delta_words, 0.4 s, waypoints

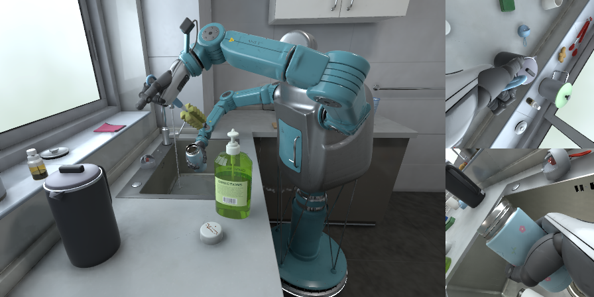R -111 452 895, 41 28 -87, -88 36 -30, 26, tips 14 22 122, 21 68 123, 3 59 123. L -213 73 532, -100 0 2, 1 -93 37, 0, tips 64 -96 79, 22 -45 60, 4 -44 55. Base. Camera 695, -1 39 92, 100 1 0

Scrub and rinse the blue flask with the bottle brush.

R right 0 tipaway 0 close 15t503531491i500488498m501490495 L right 0 tipaway 0t499500500i500497495m501495496
